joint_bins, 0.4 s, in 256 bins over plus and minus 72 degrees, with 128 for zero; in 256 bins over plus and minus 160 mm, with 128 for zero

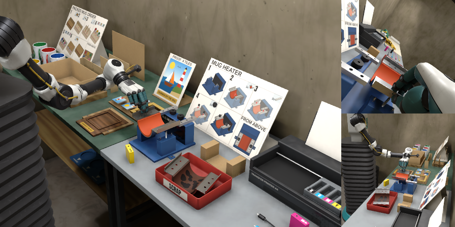R joints 29 -2 56 -65 -106 105, 457 -372 134, -14 -46 -88, -30 -82 48, 0, tips 15 42 123, 24 53 126, 6 54 125, -10 43 55, -22 42 51. Torso joints 440. Base. Camera -769 -1297 952, 74 48 -48, 54 -84 0

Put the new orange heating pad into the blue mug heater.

128 128 127 128 128 129 0 128 128 129 128 128 128 128 127 127 128 128 128 128 128 128 128 128 128 128
